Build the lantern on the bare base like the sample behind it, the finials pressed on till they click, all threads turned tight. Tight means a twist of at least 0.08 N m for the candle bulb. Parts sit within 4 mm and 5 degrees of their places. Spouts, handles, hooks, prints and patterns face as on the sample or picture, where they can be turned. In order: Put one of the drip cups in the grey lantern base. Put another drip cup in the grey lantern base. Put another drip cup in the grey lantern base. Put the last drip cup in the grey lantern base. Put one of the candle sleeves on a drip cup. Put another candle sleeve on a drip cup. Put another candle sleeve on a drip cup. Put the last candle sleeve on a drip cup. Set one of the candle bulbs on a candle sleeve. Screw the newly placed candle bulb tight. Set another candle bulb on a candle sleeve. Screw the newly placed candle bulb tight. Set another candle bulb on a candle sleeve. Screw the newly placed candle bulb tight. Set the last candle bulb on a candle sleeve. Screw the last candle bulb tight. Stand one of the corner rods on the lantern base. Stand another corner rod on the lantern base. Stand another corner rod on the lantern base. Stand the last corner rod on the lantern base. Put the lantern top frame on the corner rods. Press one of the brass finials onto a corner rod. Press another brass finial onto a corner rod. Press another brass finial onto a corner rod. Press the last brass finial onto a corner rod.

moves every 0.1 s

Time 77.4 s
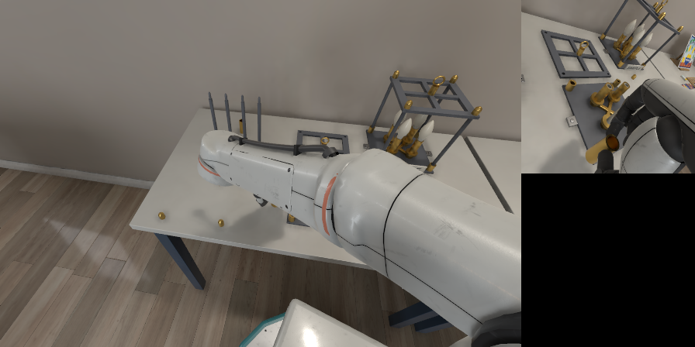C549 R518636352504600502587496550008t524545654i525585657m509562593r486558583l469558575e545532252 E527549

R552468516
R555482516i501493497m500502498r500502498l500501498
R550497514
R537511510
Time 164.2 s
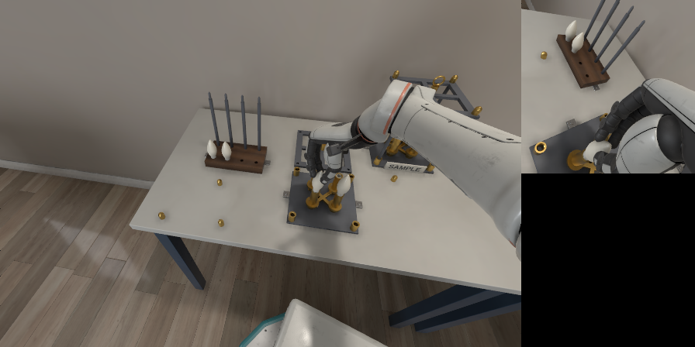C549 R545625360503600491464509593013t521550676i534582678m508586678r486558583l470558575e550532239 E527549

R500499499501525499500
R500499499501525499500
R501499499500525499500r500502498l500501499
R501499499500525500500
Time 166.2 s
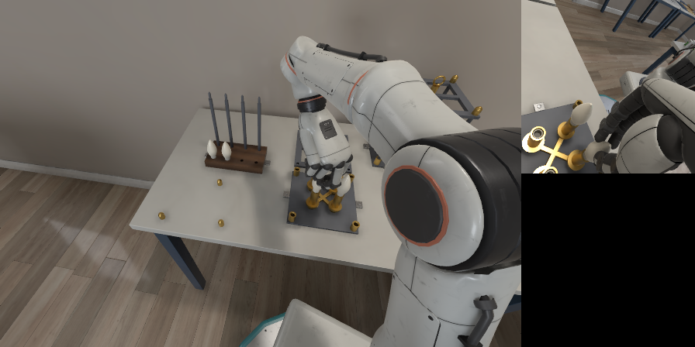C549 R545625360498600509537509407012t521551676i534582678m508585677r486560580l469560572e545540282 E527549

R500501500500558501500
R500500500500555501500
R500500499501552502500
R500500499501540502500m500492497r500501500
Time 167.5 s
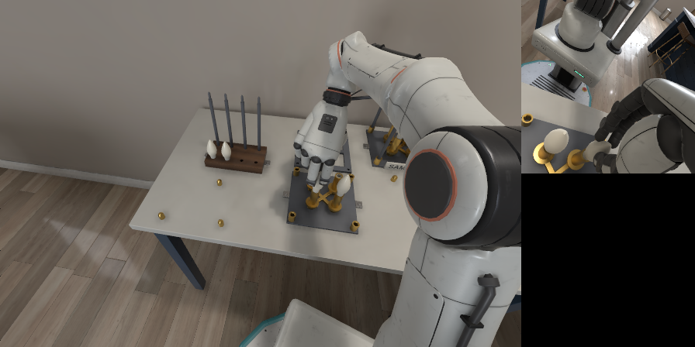C549 R545625360503600508462509408015t521549676i534584678m508587677r486561580l469560572e551542286 E527549

R500500499500450500500t500496500i500504500m500504500
R500499499500444499500i500504500m500502500
R500499499500443499500
R500499499500442499500
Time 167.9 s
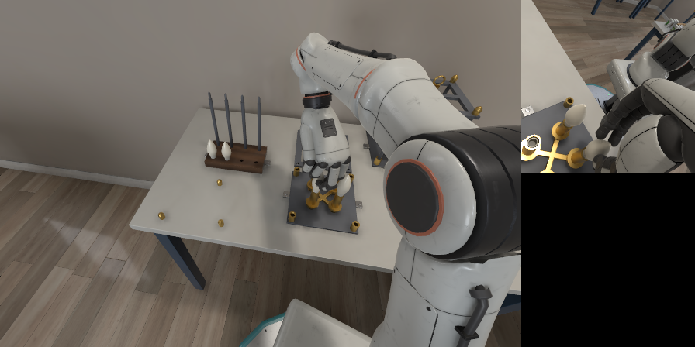C549 R545625361495600509540510409023t521545676i534588678m508590677r486561580l469560572e545540282 E527549

R501499499500442498500t500499500i500502500r500499502l501498503
R501498499500442498500t500498501r500495505l500498504
R501498499500442499500m501501501r500497508l501497508
R500499499500443499500t501498501r500499505l500499505
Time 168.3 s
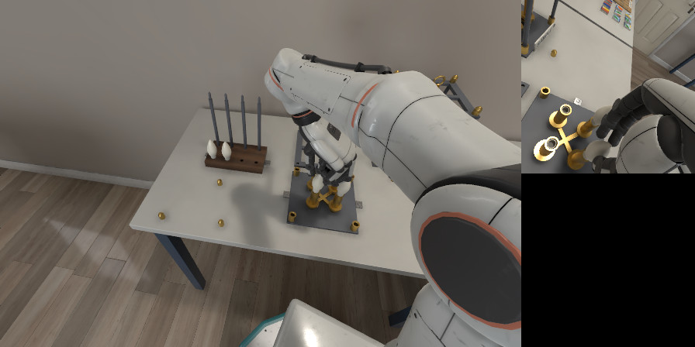C549 R545625361491600502595509472026t521543676i534590678m508590677r486557585l469557577e545535267 E527549

R500499499501444499500r500500504l501500504
R499498498501446500500r500500503l501500502
R500498498501448500500r500500503l501500502
R500499499501449500500r500500503l500500502
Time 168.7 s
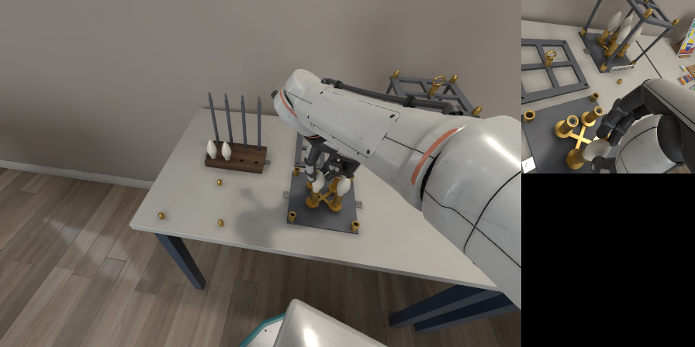C549 R545625360493600494586509550027t521542677i534590678m509591678r486557590l470557581e550531247 E527549

R501499499502453500500r500500503l500500502
R501498499502460501500r500500503
R500498499502465501500l501499501
R501499499502469501500l501499501
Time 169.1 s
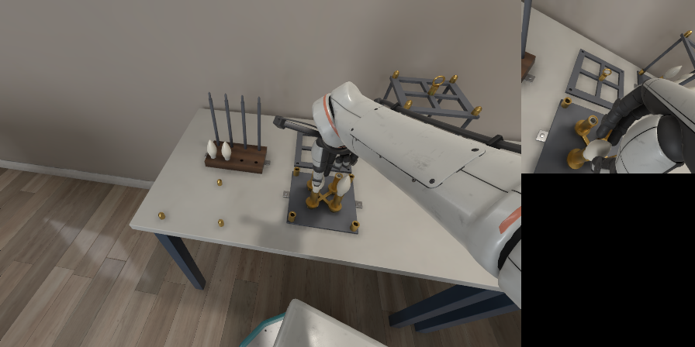C549 R544625360498600491539509592027t522542677i534590678m509591678r486557593l470556584e552532235 E527549

R501499499501472501500
R501498499501474501500
R501498500501475501500
R501499500501476501500
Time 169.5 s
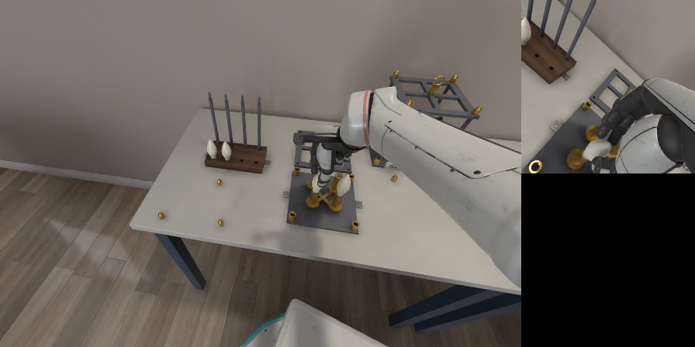C549 R545625360502600491499509600027t522542677i534590678m509591678r486557594l470556584e551532233 E527549

R501500500501476501500
R500500500500475501500
R500499500500474501500
R501499499500474502500
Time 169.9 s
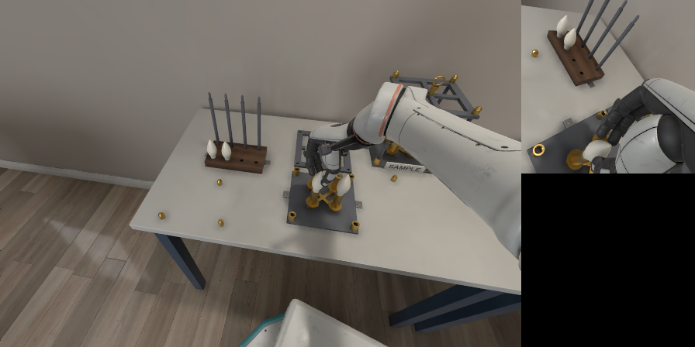C549 R545625360505600492467509594027t522542677i534590678m509591678r486557594l470556584e550532237 E527549

R501499499500472502500
R501500499500469501500
R500500500500467501500
R500499500499463501500
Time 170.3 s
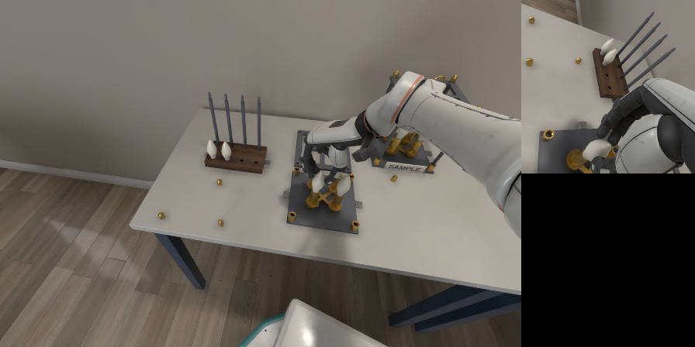C549 R545625360508600495426509566027t522542677i534590678m509591678r486557594l470556584e551531247 E527549

R501499500499460501500
R501500499499457501500
R500500499499454500500
R500500499498460500500
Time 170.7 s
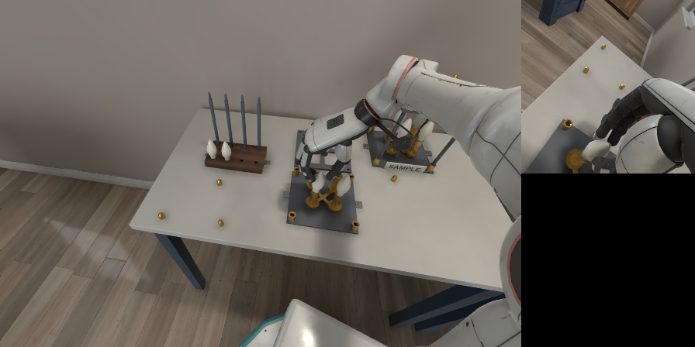C549 R545625360510600501401509508027t522542677i534590678m509591678r486557594l470556584e554534263 E527549

R500500500498478501500
hold
hold
hold
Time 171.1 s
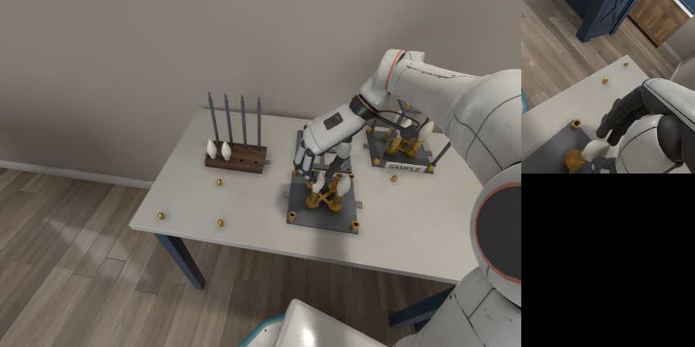C549 R545625361508600502401509488027t522542677i534590678m509591678r486557594l470556584e555535269 E527549

hold
R501500498t500505500i499495500m500495500
R501501498t500506500m500494500
Rt500506500i500495500m500494500
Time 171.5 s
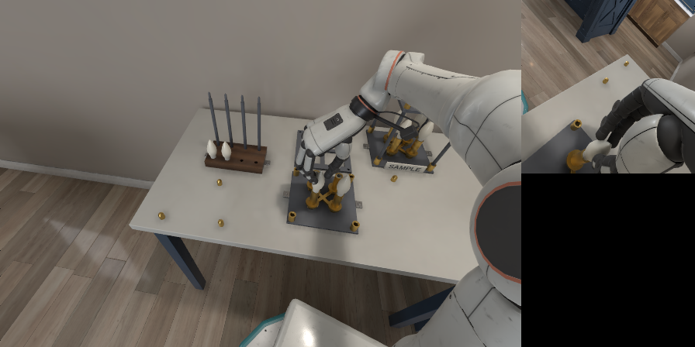C549 R545626360509600501401509488020t522546677i533587678m509587678r486557594l470556584e555535270 E527549

Rt500505500i500495500m500498500
Rt500500499i500495500
R501500499500503499500t500505498i499498499m500496498
R501500499500520499500t501513496i499495498m499492497r500501497l500500497
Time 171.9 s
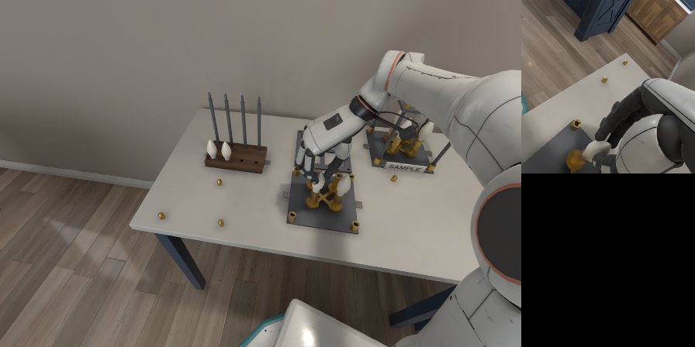C549 R545626360509600500401509494016t522548677i534584678m509586678r486557594l470556584e555535269 E527549

R501500499500538500500t501519495i498493497m499490496r500500496l501500496
R501499499501545500500t502521494i498491497m499489496r500500496
R501499499501545500500t502522493i498490497m499487495r500500496l501501496
R501500499501541500500i498490496m500487494r500500496
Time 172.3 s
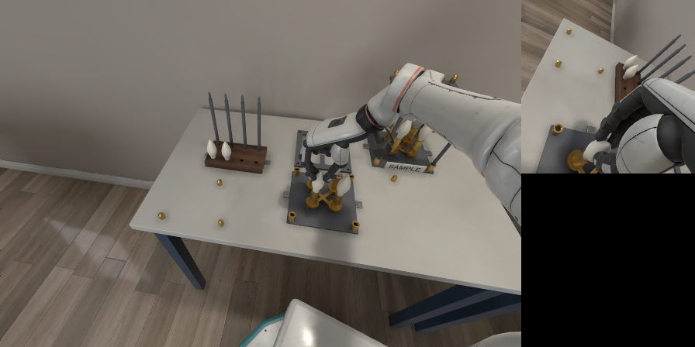C549 R545626360508600495413509549014t522550677i533584678m508586679r486557589l471556580e553532254 E527549

R501500499501537499500r500500496l500501497
R500500498501534499500r499501496l500501497
R500500498502532499500r499501496l500501497
R500500498501530499500
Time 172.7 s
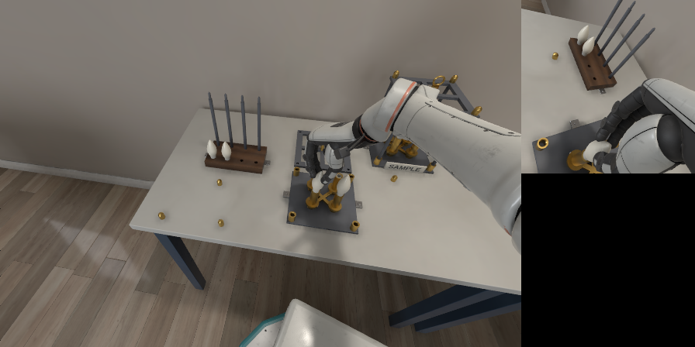C549 R545626360505600492450509586014t521550677i533583677m509586679r486558584l470558575e550531241 E527549

R500499499500527500500i499491497m499486494r500501497l500501497
R501500499500525500500
R501499499501525499500
R500499499500525499500r499502498l500501499
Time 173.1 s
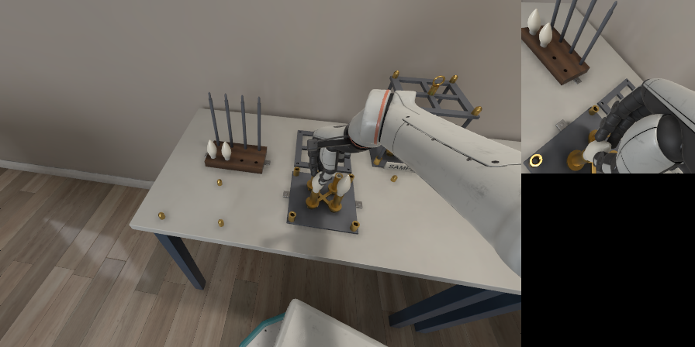C549 R545626360501600492492508599014t521550676i534583677m509586679r486559581l469559573e550532234 E527549

R500500499500525499500
R500500499500525499500
R500500499499526500500
R500500499499528500500
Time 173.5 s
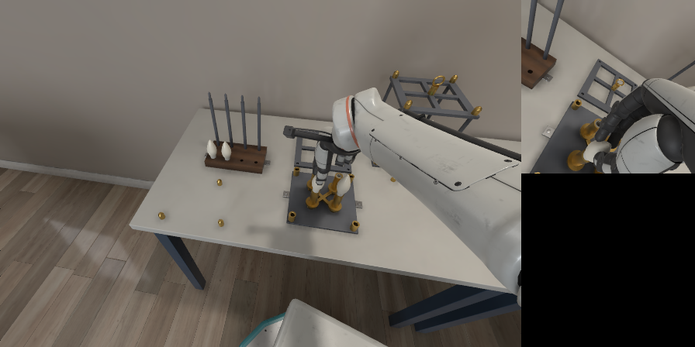C549 R545626360497600492531508595013t521550676i534583677m509586679r485560580l469560572e552532233 E527549

R500500499499530499500
R500500499499532499500
R500500499499538500500
R500500499499545500500
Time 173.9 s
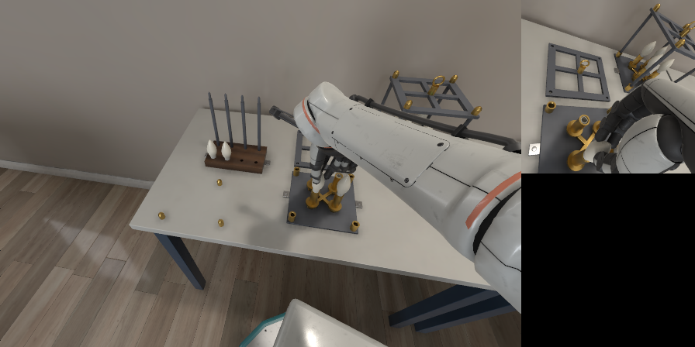C549 R545626360494600495569508572013t521550676i534583677m509586679r485560580l469560572e552532239 E527549

R500500499499551500500t504521492r500501499
R500500499498553500500
R500500499498554501500
R500500500498555501500
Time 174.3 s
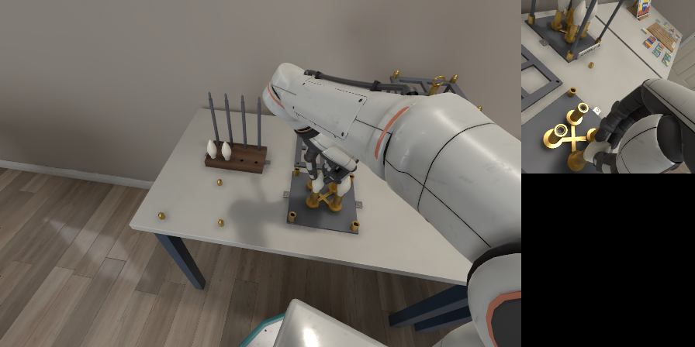C549 R545626360492600502599508492013t521550676i534582677m509585678r486561579l469560572e547533258 E527549

R500500500498557501500
R500500500499558502500
R500500499499557502500
R499500499499557502500t506521493r500501500
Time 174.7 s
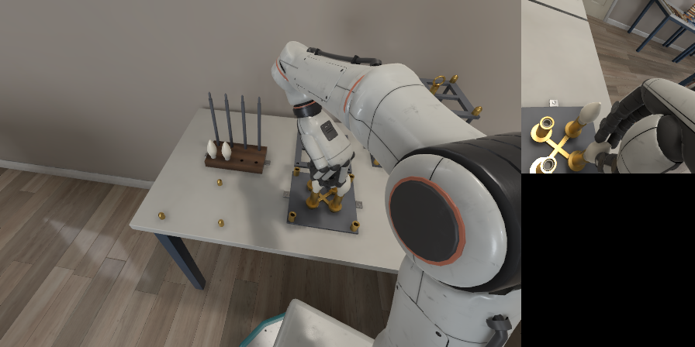C549 R545625360497600507559508419012t518550676i534581677m509586679r486561579l469560572e544538278 E527549

R499501499500558502500
R499501499500559502500t509521493i498494498m499485493
R499501499500556503500t512521494i498496499
R498501499501553503500t515520494
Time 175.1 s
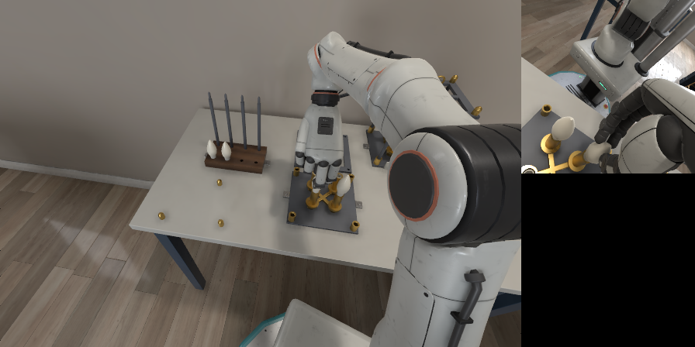C549 R545625360504600508478508403010t513552675i534580677m509586678r486561579l469560572e549542287 E527549

R499501500501543502500t518520494
R502501500501523502500i498493498
Rt517520494i498492497m500492497
hold
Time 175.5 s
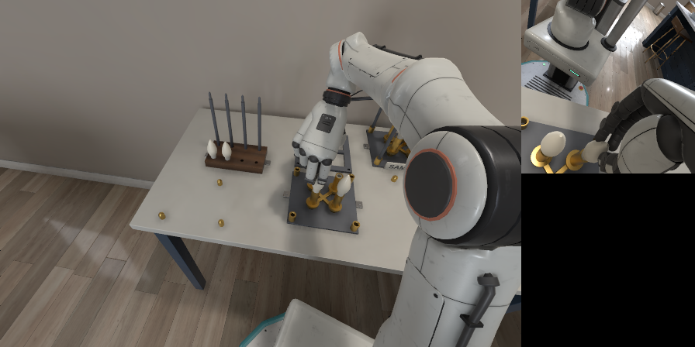C549 R545625361505600507451508413007t515553675i534582677m509581676r486561579l469560572e552542286 E527549

R502502499501501501500t518520493i498491496
hold
hold
R503501498t511512497i498494498m499495498
R503499498t502502500i499499500m500499500
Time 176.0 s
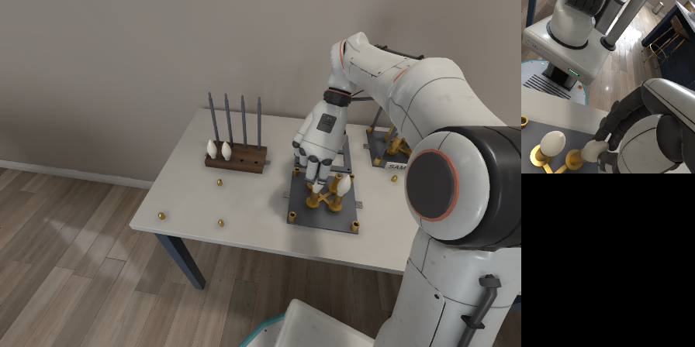C549 R545625361504600507450508414007t516553675i534582677m509581677r486561579l469560572e552542285 E527549

R503488498t500499500i500501500m500501500
R502477499501500500500t500498500i500501500m501502500
R497472500501498500500t499497500i500503500m500503500
R490475504502494500500t502491501i500508501m500508501r500497504l501498505
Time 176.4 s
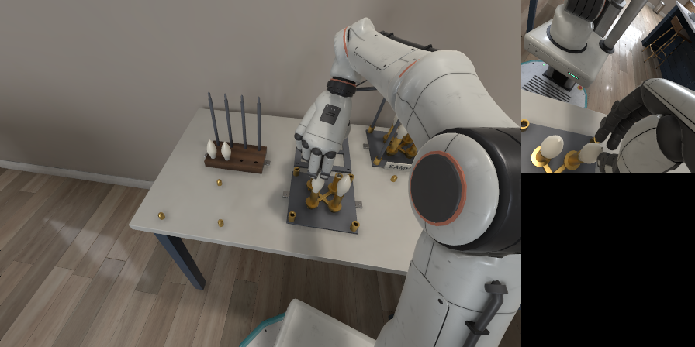C549 R545617361505600508451510413011t515551675i534584677m509583677r486561579l469560572e552541284 E527549

R478479511504486500500t504486501i500514501m500514501r500495506l500498504
R467482517507478499500t505485501i500513501m500513501r500499507l501497508
R459485522509469499500i500508500m500509500r500499504l500499505
R456486524510462499500r500500503l500500504
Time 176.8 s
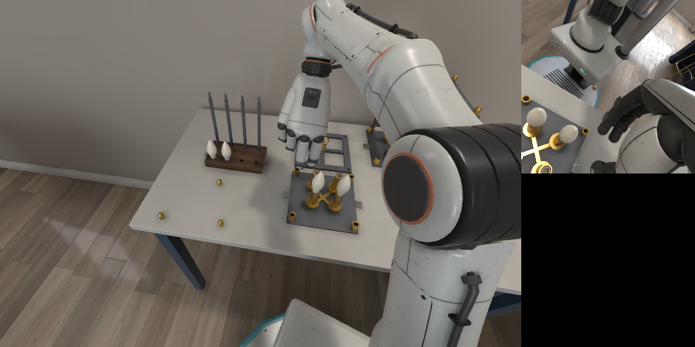C549 R534610367503599517474517405040t520536676i534597678m509597678r486558586l469556579e546543287 E527549

R459489524509459498500t501499500r500500503l501500502
R461490522508459497500r500500503l501500502
R464493522506459497500t501500500r500500503l501500502
R465494522505458497500r500500503l500500502
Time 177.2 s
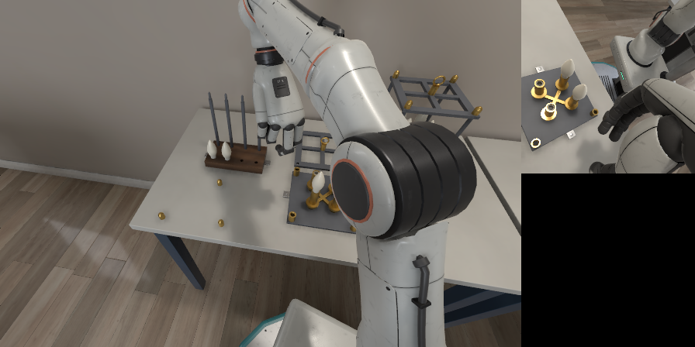C549 R514605380490596526541528413044t521534676i534599678m509599678r486557590l469556582e535547292 E527549

R466497523504458496500r500500503
R466499523504458495500l501499501
R465503524503458494500l501499501
R466506524502459493500
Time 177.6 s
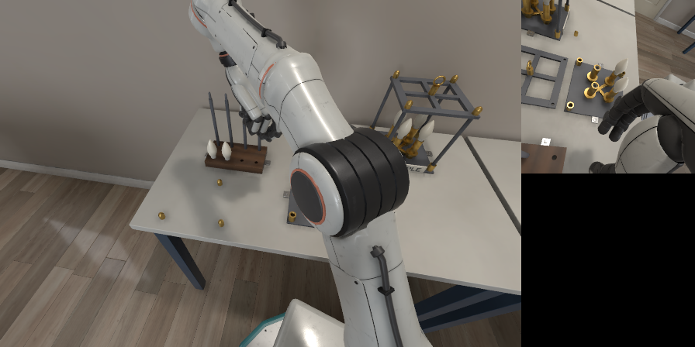C549 R501605389483596521582526450044t521534676i534599678m509599678r486557593l470556584e525553296 E527549

R467512524501459492500
R467517525500459491500
R466523526500460490500
R466527526500461489500
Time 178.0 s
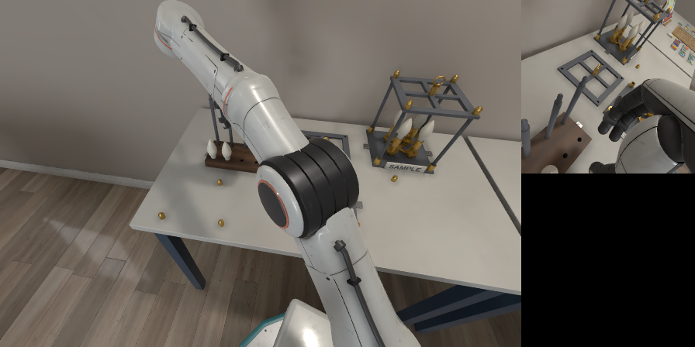C549 R485613400488599507598511515044t521534676i534599678m509599678r486557593l470555585e516560299 E527549

R467534524500463488500
R471537521501468489500
R480534515501476492500
R490526508501485496500
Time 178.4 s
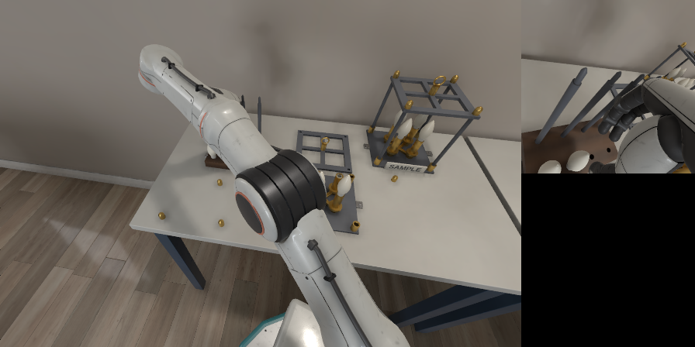C549 R473628409504600502581496559044t521534676i534599678m509599678r486557593l470555585e510566301 E527549

R498514502501493499500
hold
R502500499
R501500500
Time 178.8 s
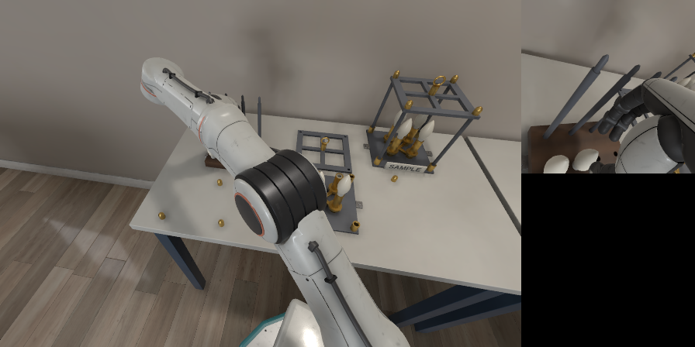C549 R472632410505600503576495564044t521534676i534599678m509599678r486557593l470555585e510565300 E527549

hold
R501499499
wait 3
R502498499
hold
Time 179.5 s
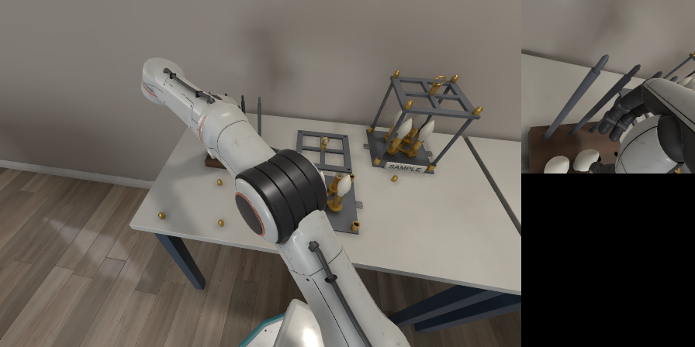C549 R472632410504600503577495564044t521534676i534599678m509599678r486557593l470555585e510565300 E527549

hold
hold
R500508498501500500500
R500518497
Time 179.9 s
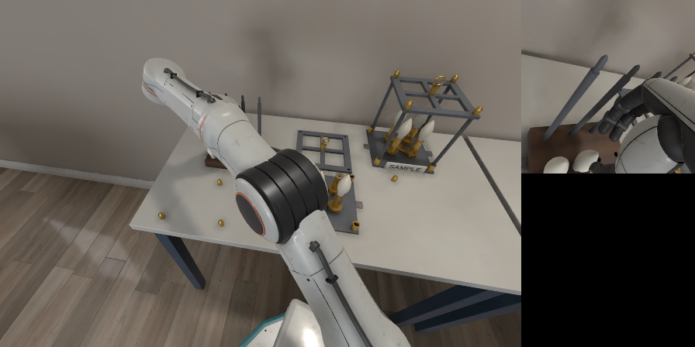C549 R472632410504600503577495564044t521534676i534599678m509599678r486557593l470555585e510565300 E527549

R500525497
R500524498
R500522499
R501517499
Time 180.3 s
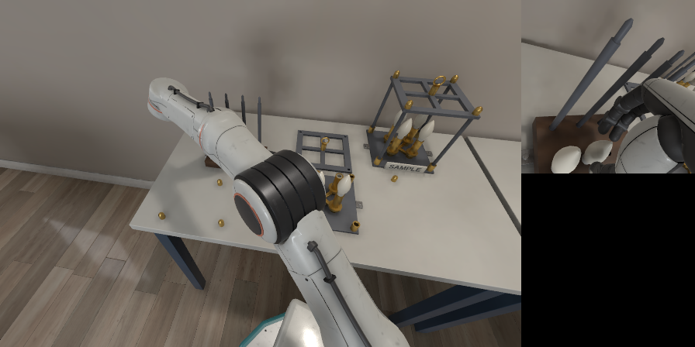C549 R472644410504600504577494564044t521534676i534599678m509599678r486557593l470555585e509566300 E527549

R501509499
hold
hold
R501499499
Rt500502500i500497500m500498500
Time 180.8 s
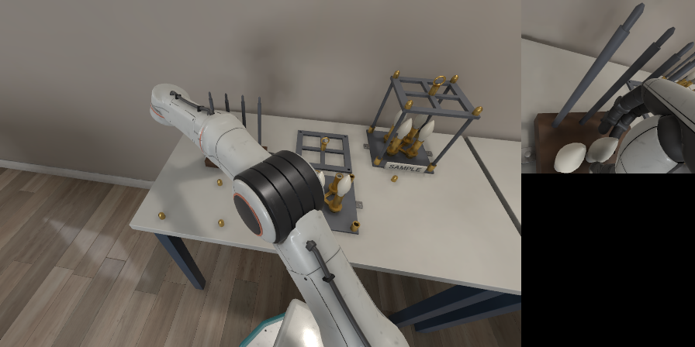C549 R472646410504600504577494564044t521534676i534599678m509599678r486557593l470555585e509566301 E527549

R501500499t500505500i500495500m500496500
Ri500495500m500496500
Rt500504500i500495500m500496500
Rt500504500i500495500m500496500
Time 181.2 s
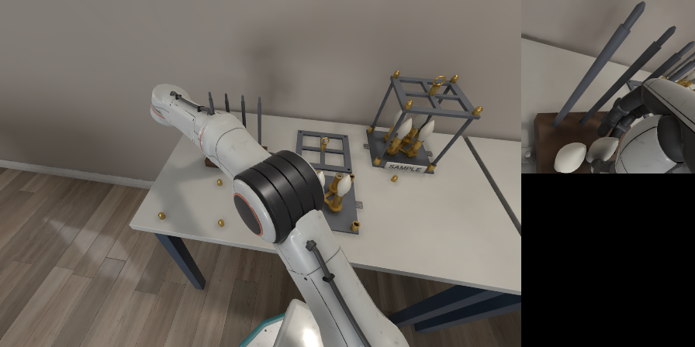C549 R472646410504600504577494564033t522539676i534592678m509594678r486557593l470555585e509566301 E527549

Ri500495500m500496500
Rt500504500i500495500m500496500
Rt500499500i499500500m500496500
Rm500496500
